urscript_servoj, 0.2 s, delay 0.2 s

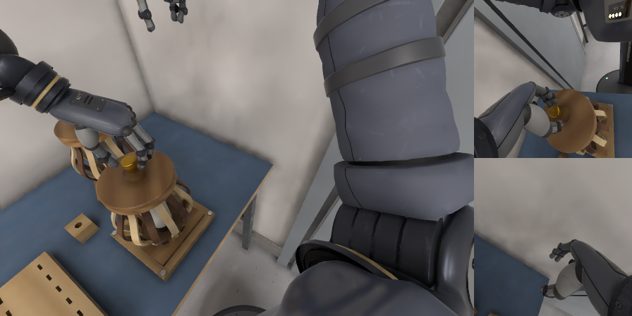R joints 138 18 -124 64 -81 106 -82, 597 -237 452, 0 0 -100, 33 -94 0, 58, tips 15 10 125, 24 83 126, 6 84 126, -10 40 66, -22 39 59. L joints 109 19 -96 87 138 -70 -57, 443 -46 283, 0 1 -100, 50 87 1, 35, tips 15 -22 125, 24 -72 126, 7 -72 125, -10 -41 65, -22 -39 59. Torso joints 659. Base. Camera 114 -48 570, 53 -42 -73, -62 -79 0
servoj([2.4080, 0.3127, -2.1601, 1.1234, -1.4104, 1.8584, -1.4273]) # right
rq_move(100) # right
set_thumb([0.015, 0.010, 0.125]) # right
set_index([0.024, 0.083, 0.126]) # right
set_middle([0.006, 0.084, 0.126]) # right
set_ring([-0.010, 0.040, 0.066]) # right
set_little([-0.022, 0.039, 0.059]) # right
servoj([1.9109, 0.3315, -1.6710, 1.5227, 2.4150, -1.2252, -1.0025]) # left
rq_move(163) # left
set_thumb([0.015, -0.022, 0.125]) # left
set_index([0.024, -0.072, 0.126]) # left
set_middle([0.007, -0.072, 0.125]) # left
set_ring([-0.010, -0.041, 0.065]) # left
set_little([-0.022, -0.039, 0.059]) # left
set_torso([0.659])
set_base([0.000, 0.000, 0.0000])

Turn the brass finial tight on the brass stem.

servoj([2.4098, 0.3142, -2.1601, 1.1225, -1.4107, 1.8593, -1.4298]) # right
rq_move(99) # right
set_thumb([0.015, 0.009, 0.125]) # right
set_index([0.024, 0.084, 0.126]) # right
set_little([-0.021, 0.039, 0.059]) # right
servoj([2.2631, 0.4023, -2.0023, 1.8768, 2.1826, -0.6552, -0.0507]) # left
rq_move(162) # left
set_ring([-0.010, -0.040, 0.066]) # left
set_torso([0.658])
set_base([0.000, 0.000, -0.0001])
